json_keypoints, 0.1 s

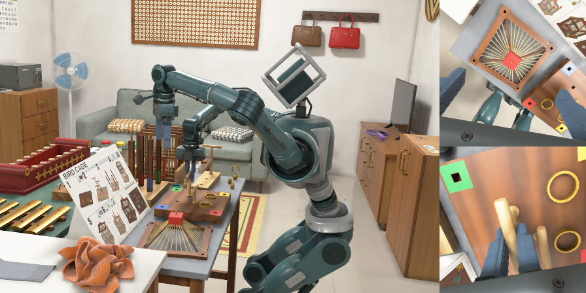R 451 -31 132, 0 0 -100, -100 0 0, 11. L 460 330 362, 0 0 -100, 48 -88 0, 110. Base. Camera 55 1657 689, 16 -96 -24, -98 -17 5
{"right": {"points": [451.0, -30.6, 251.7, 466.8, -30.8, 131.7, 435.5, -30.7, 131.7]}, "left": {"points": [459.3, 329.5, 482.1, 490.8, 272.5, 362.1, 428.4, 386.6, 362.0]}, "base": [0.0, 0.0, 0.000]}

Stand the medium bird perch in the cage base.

{"right": {"points": [451.0, -30.6, 245.7, 461.3, -30.8, 125.7, 441.0, -30.7, 125.7]}, "left": {"points": [459.2, 329.4, 482.2, 490.8, 272.5, 362.3, 428.3, 386.5, 362.2]}, "base": [-0.1, 0.0, 0.000]}
